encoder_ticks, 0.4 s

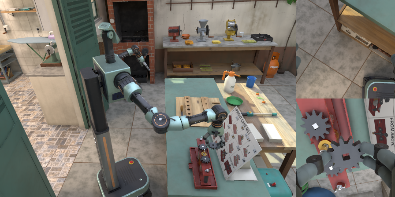R joints 17 68 72 63 -100 24, 424 -661 206, 0 -1 -100, 75 -66 0, 42, tips 0 -30 145, 12 27 146, -12 32 147. L joints 14 62 102 -120 83 -79, 536 480 259, 44 0 -90, 0 -100 -1, 126, tips 0 75 145, 12 -74 147, -12 -74 147. Torso joints 823. Base. Camera -291 -1284 1100, 36 76 -53, 89 -45 -4
2244,2816,2865,2763,916,2322,42,0,-30,145,12,27,146,-12,32,147,2202,2756,3211,688,2996,1147,126,0,75,145,12,-74,147,-12,-74,147,823,0,0,2048

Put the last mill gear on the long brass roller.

2251,2810,2865,2755,910,2322,28,0,-9,139,12,19,144,-12,9,140,2207,2749,3204,684,2998,1142,126,0,75,145,12,-74,147,-12,-74,147,823,-15,-9,2023
